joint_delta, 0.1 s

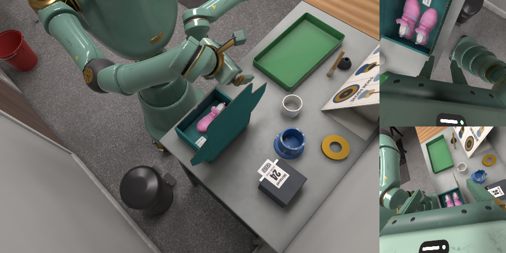R joints 86 9 -49 59 130 -113 3, 553 11 433, -6 66 -75, 99 -7 -14, 110. L joints 75 23 -86 114 100 -103 47, 372 20 195, 10 -15 -98, -96 -26 -6, 40. Torso joints 449. Base. Camera 860 -309 1053, -37 17 -91, 65 75 -13

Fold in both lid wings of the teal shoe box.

R540505447470525395491500 B500500500
